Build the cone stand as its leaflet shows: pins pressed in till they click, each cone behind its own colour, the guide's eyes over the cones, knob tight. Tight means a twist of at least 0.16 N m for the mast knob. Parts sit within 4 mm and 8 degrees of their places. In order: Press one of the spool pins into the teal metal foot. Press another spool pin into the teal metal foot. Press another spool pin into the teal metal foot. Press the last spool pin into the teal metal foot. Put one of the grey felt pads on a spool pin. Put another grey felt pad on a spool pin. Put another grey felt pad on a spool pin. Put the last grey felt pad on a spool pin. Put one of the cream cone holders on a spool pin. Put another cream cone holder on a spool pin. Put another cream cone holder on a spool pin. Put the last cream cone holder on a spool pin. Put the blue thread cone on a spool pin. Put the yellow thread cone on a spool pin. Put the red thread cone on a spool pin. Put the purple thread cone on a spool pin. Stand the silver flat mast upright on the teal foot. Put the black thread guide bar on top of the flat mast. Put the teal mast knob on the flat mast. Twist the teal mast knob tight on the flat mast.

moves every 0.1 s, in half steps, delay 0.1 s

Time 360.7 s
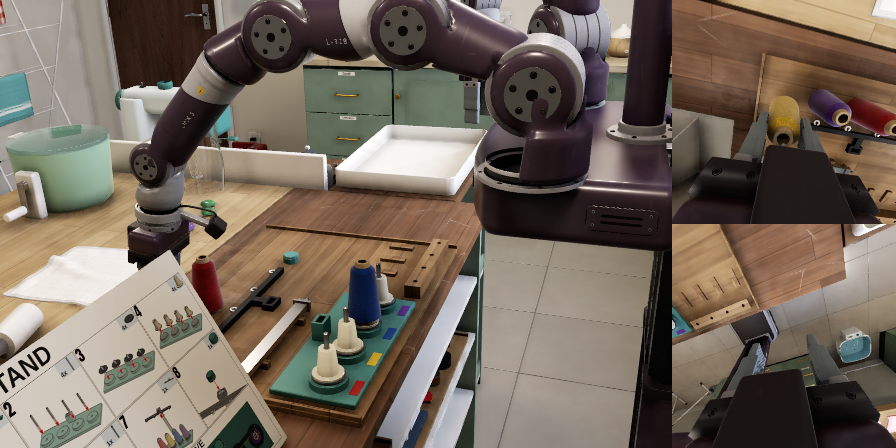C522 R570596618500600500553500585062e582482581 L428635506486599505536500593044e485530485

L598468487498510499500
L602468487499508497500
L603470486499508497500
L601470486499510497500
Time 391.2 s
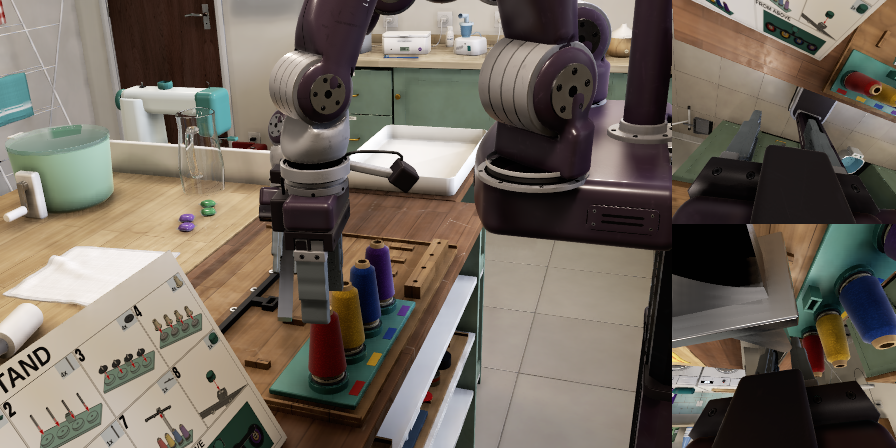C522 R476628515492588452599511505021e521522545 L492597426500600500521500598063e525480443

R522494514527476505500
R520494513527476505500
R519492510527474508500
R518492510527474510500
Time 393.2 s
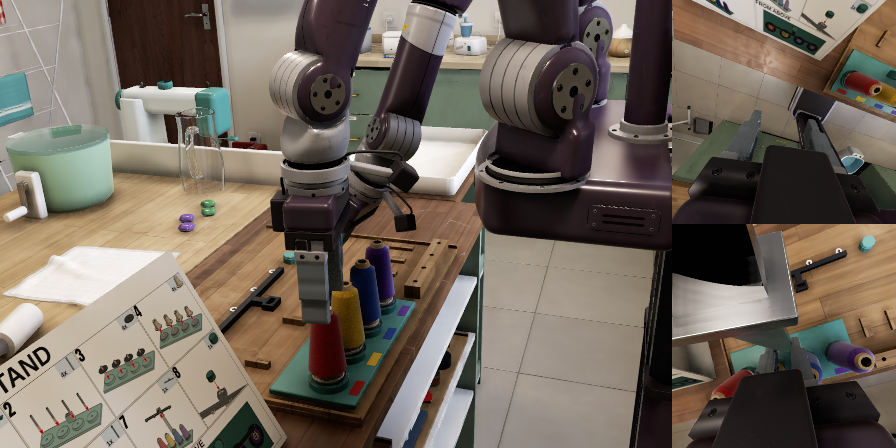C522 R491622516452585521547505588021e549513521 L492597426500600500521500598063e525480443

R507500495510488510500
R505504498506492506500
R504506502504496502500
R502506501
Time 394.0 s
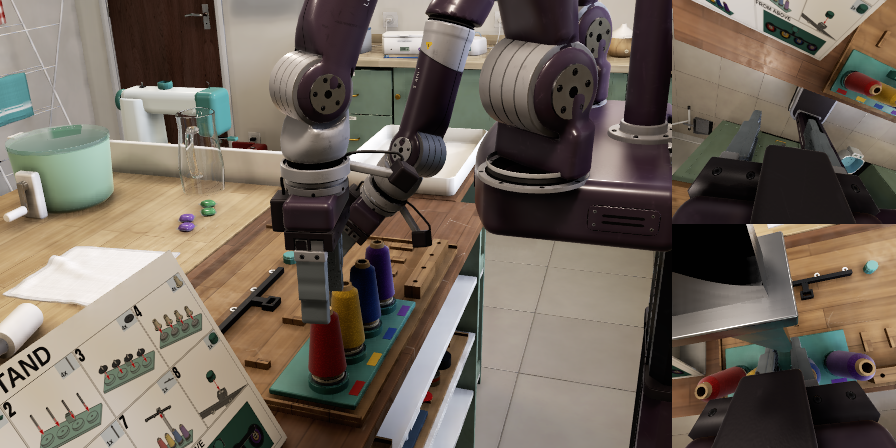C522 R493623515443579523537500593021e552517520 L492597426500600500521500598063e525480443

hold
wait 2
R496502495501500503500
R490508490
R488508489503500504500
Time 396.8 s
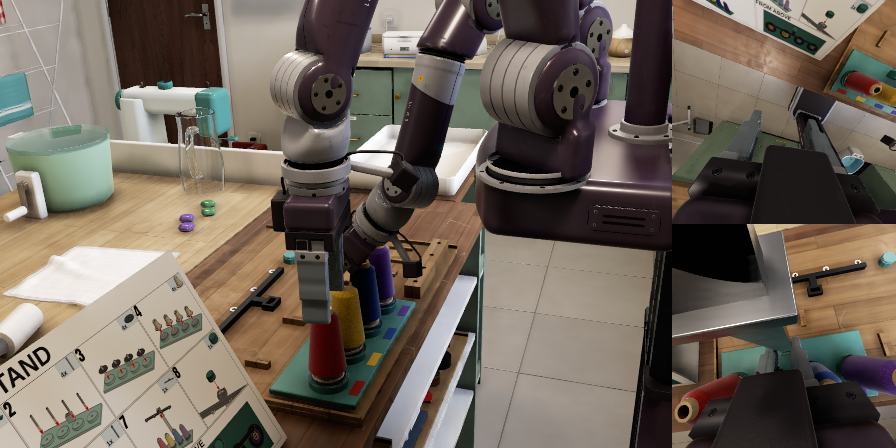C522 R489634512441577524538499593021e548528516 L492597426500600500521500598063e526480443

hold
hold
hold
R501506503498500499519
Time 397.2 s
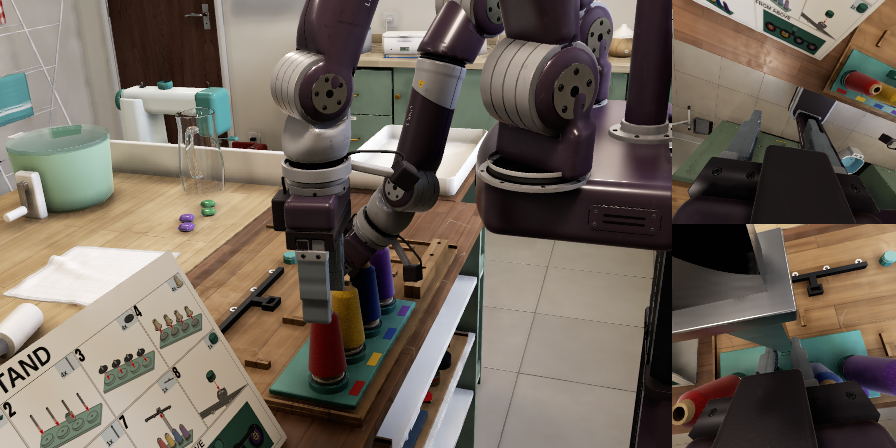C522 R489634512441577525538499593021e548529516 L492597426500600500521500598063e525480443

hold
hold
hold
R510492499
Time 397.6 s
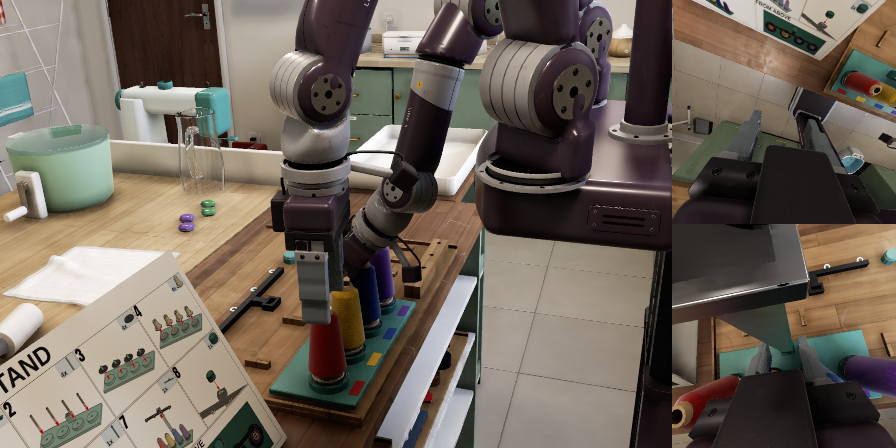C522 R488635512441577524538500593040e548529516 L492597426500600500521500598063e525480443

R522476494
R528460490
R533450489
R533442498502500496500
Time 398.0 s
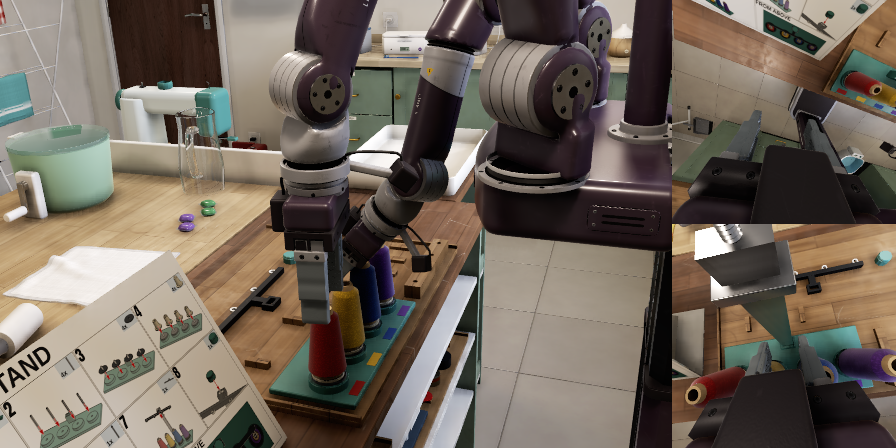C522 R493629511441577524537500593040e551525516 L492597426500600500521500598063e525480443

R526438514501502489500 Le505504503
R518448535498502478500
R510472553498502470500
R503490565498504465500
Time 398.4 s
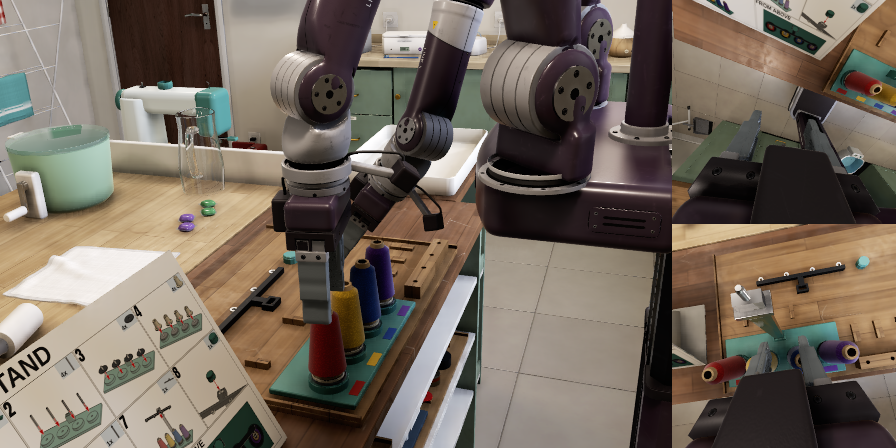C522 R498618515450584523537497593040e555511520 L492597426500600500521500598063e526481444

R501500569497504464500
R498502572497504464500
R492500573497504464500
R477502572494504465500
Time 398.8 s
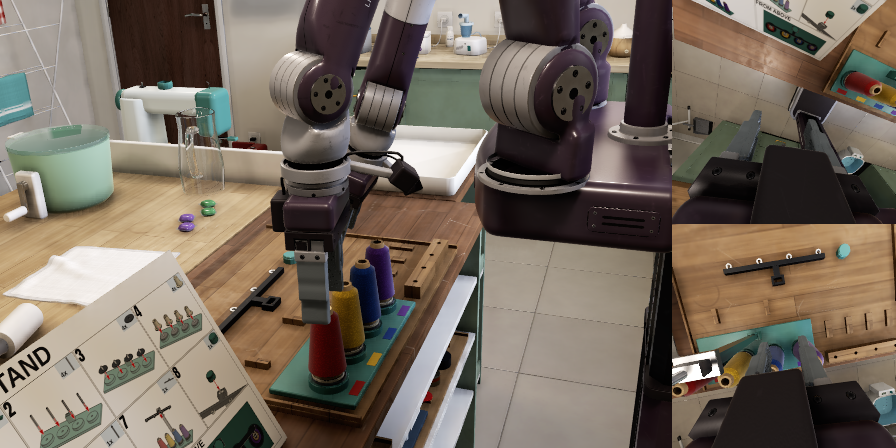C522 R497618530475594522537488592040e543503527 L492597426500600500521500598063e526481444

R457502567490502467500
R434502555485502474500
R414502537481502485500
R407512525481502494500
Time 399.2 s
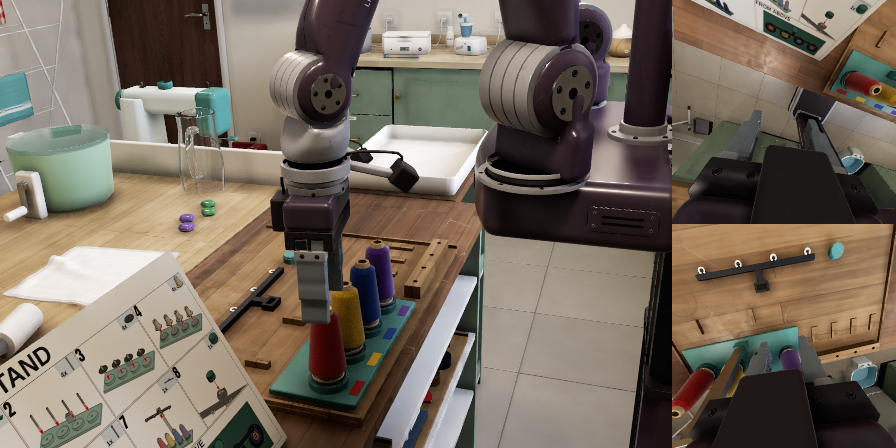C522 R485618543497599514537489592040e528504538 L492597426500600500521500598063e526480444

R408528518481502497500
R427554513487500500500
R455580507492500502500
R478592504496500503500
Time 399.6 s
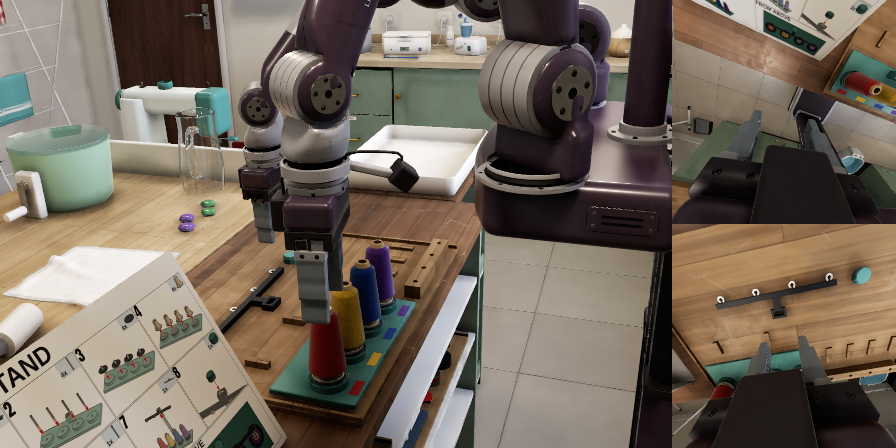C522 R467628546501600501537498593040e517520546 L492597426500600500521500598063e526480444

R495586502
R503570499
R503546499
R503526499
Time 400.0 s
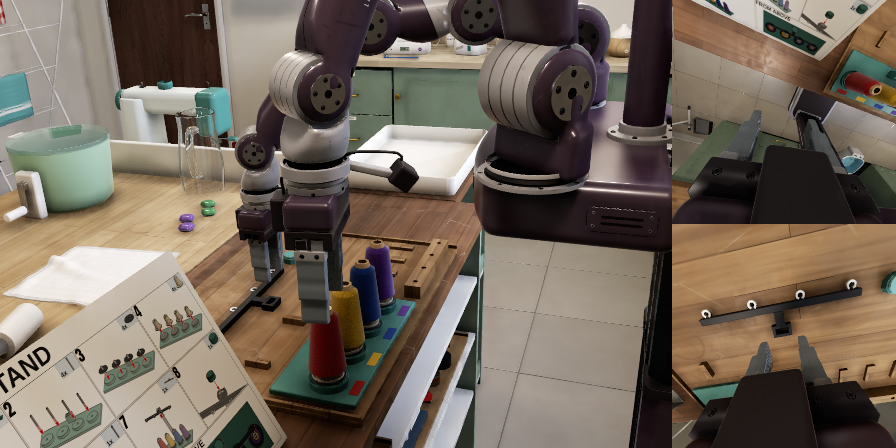C522 R465645546501600500537499593040e513538547 L492597426500600500521500598063e526480444

R503514499
R502506501
hold
hold
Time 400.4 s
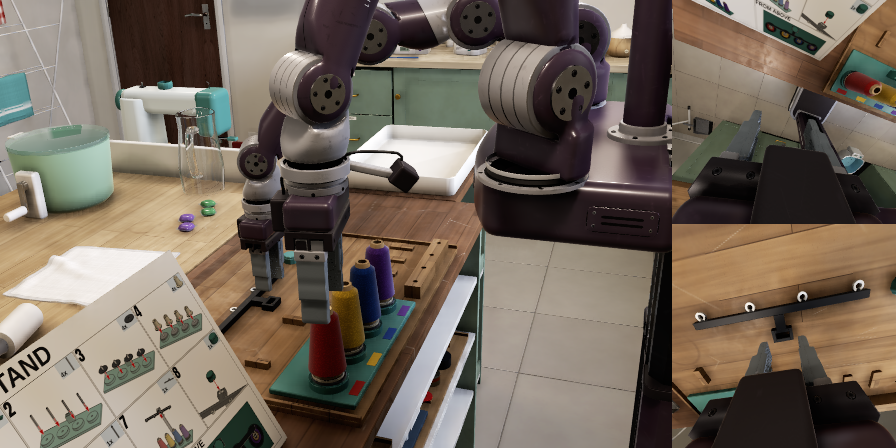C522 R465648546500600501537499593040e513542547 L492597426500600500521500598063e526480444

hold
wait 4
R503512499499500502510
R504528497
R504538497498500499500
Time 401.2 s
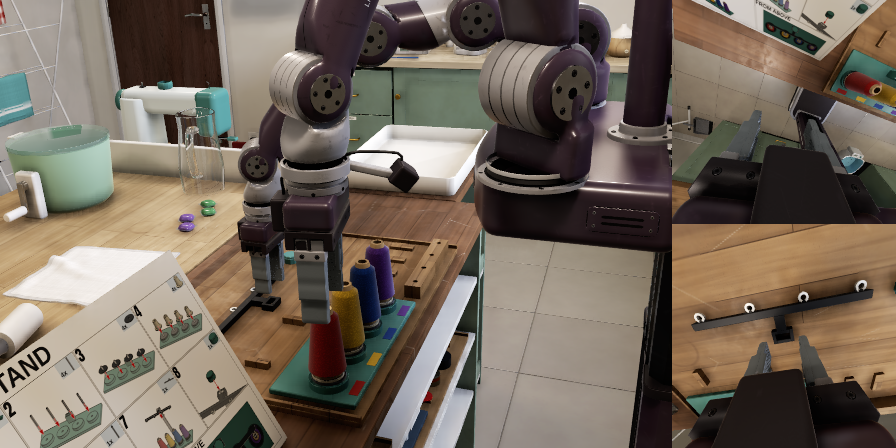C522 R465650546500600500537500593050e513542547 L492597426500600500521500598063e526480444

R503538499
R502532501
R502522501
R502510501
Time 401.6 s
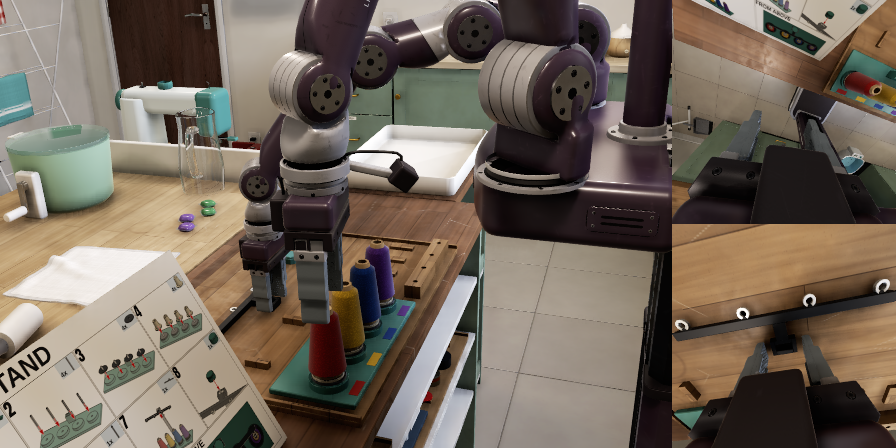C522 R464658546501600500537500593050e513551547 L492597426500600500521500598063e526480444

hold
hold
R504498502499500502460
R504498502499500502460
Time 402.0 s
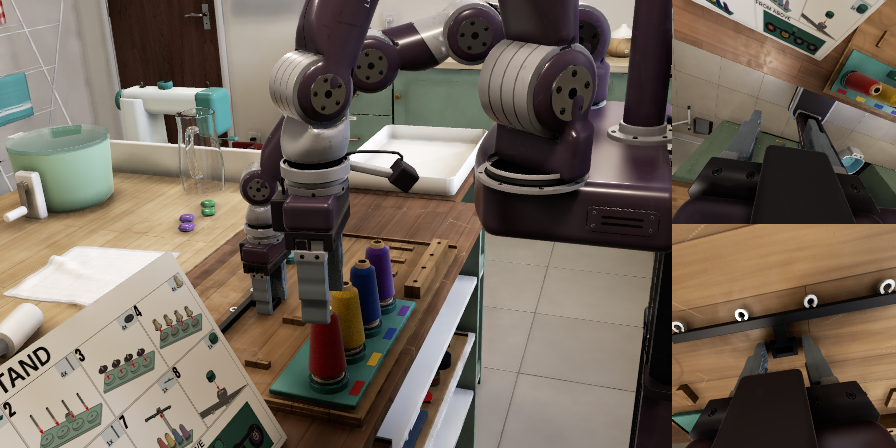C522 R465659546500600500537500593045e513553547 L492597426500600500521500598063e526480444

R502498501500500500466
hold
R502494501
R502482501
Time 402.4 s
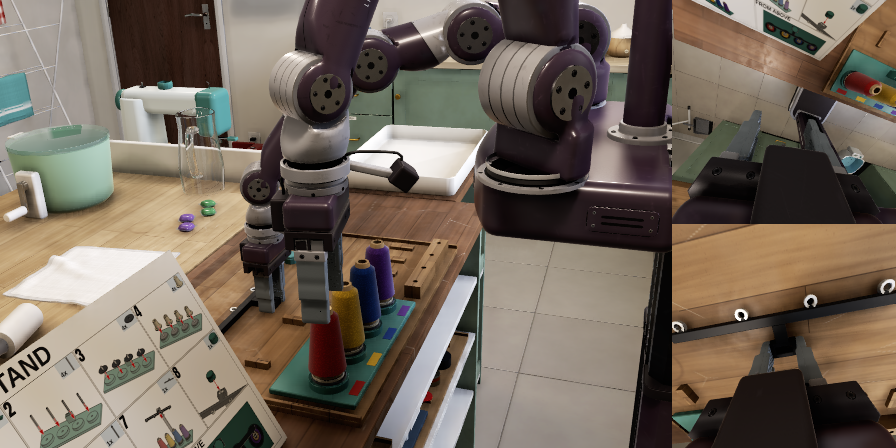C522 R465659546500600499537500593033e513552547 L492597426500600500521500598063e526480444

R502468501
R504464500
R504468500
R502480501
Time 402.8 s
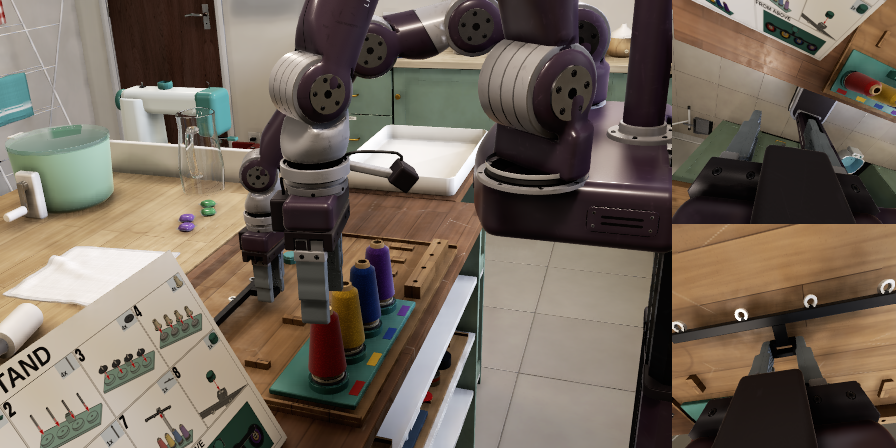C522 R465653546500600499537501593033e513547547 L492597426500600500521500598063e526480444

hold
hold
hold
R504478502
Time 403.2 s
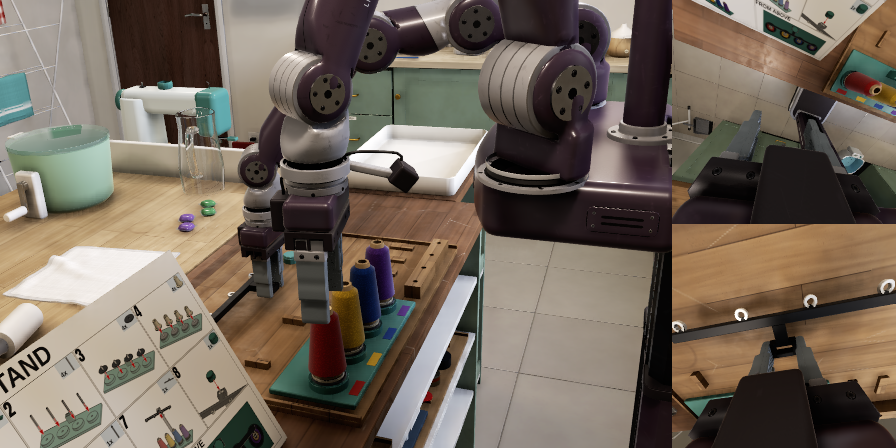C522 R464652546500600499537500593033e513545547 L492597426500600500521500598063e526480444

R504454502
R502428501
R500410500
R502398501
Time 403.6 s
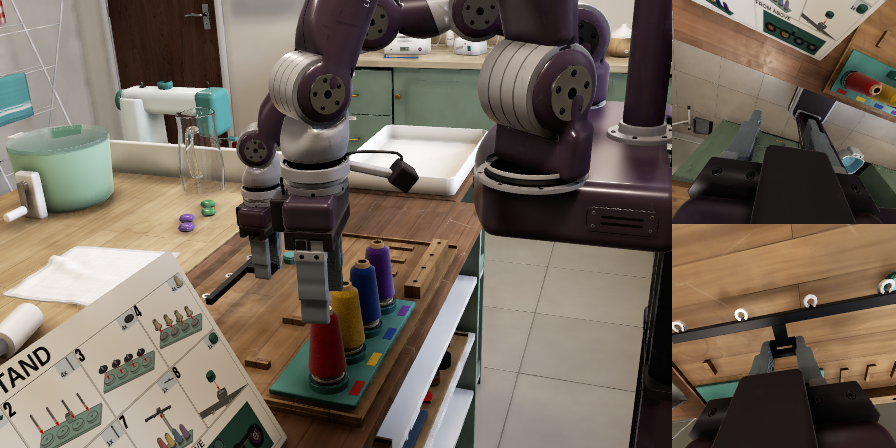C522 R464640546499600499537501593033e514536547 L492597426500600500521500598063e526480444

R502390501
R502386501
R502386501
R505392498501492498500
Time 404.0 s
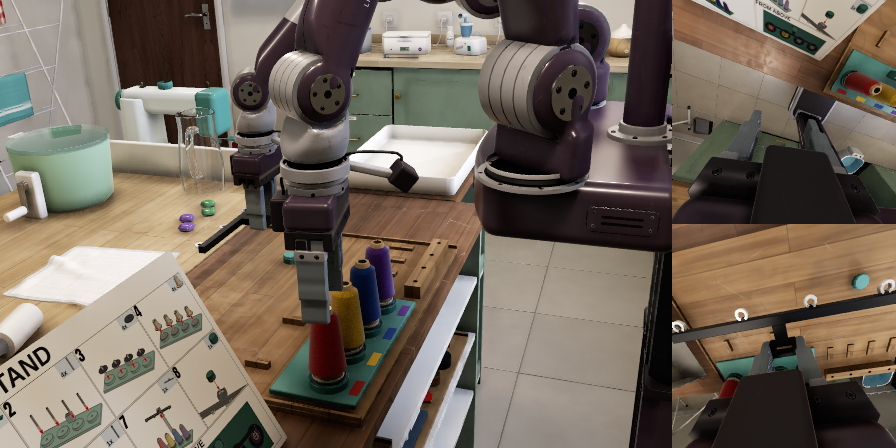C522 R465616546499600499537501593033e518518547 L492597426500600500521500598063e526480444

R506398497501482498500
R510420494500474500500
R511446492498468499500
R512464491498464499500
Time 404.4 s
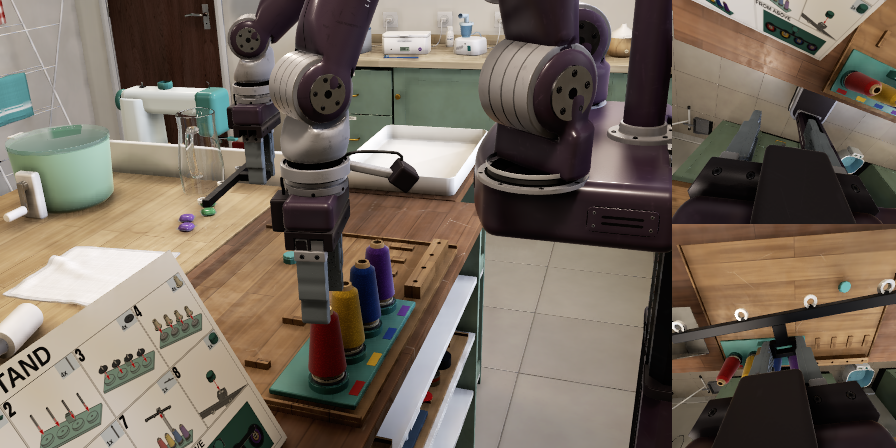C522 R466597545499600500523501597033e524505546 L492597426500600500521500598063e526480444

R514476492500464500500
R513482493500464500500
R514484492500464500500
R514488492500464500500
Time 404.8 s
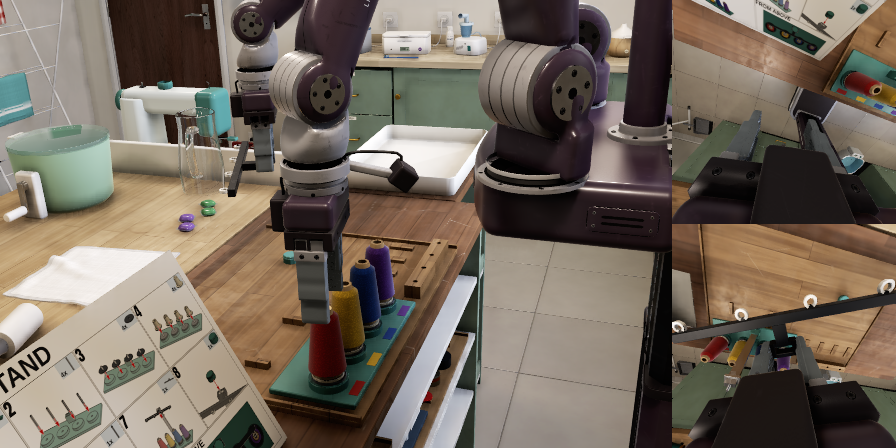C522 R468592543500600499494501600033e527501545 L492597426500600500521500598063e526480444

R513492493500466500500
R513494493500466500500
R514494492500464500500
R514494492500464500500e503488495
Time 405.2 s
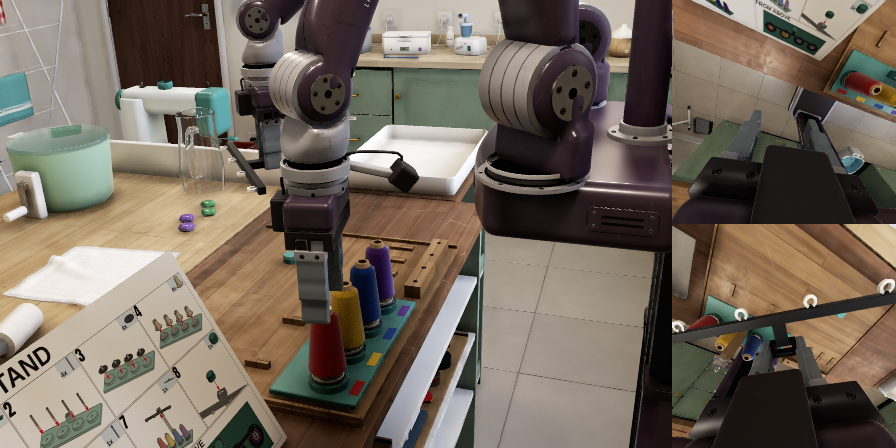C522 R471591541500600500468500595033e529498544 L492597426500600500521500598063e526480444

R514496492500464500500e500488496 Le504502502
R514498492500464500500
R515498492498466499500
R513496493498466499500
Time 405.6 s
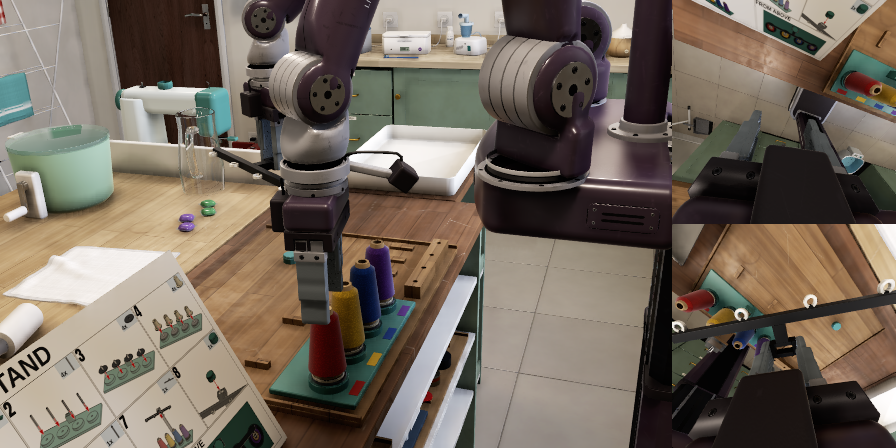C522 R473591539500600500443500582033e530496543 L492597426500600500521500598063e527481444

R513496493500464500500
R514496492500464500500
R514496492500464500500
R514498492500466500500
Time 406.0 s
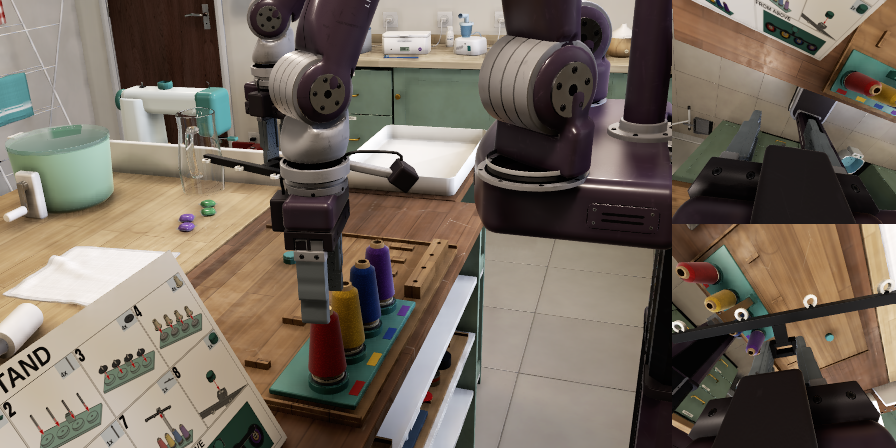C522 R475590537500600500422501563033e531494542 L492597426500600500521500598063e527481444

R514498492500466500500
R513496493497464501500
R513496493497466501500
R509498496500480500500
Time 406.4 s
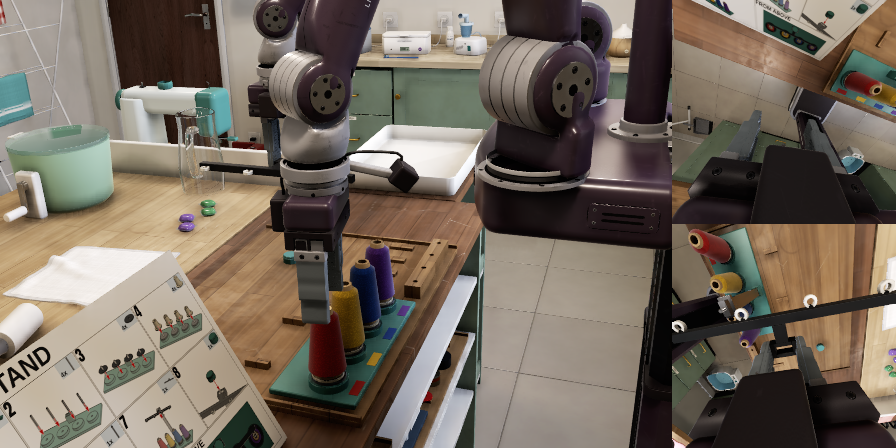C522 R478590535500600499408501540033e533493541 L492597426500600500521500598063e527481444

hold
hold
hold
R508496498500484500500
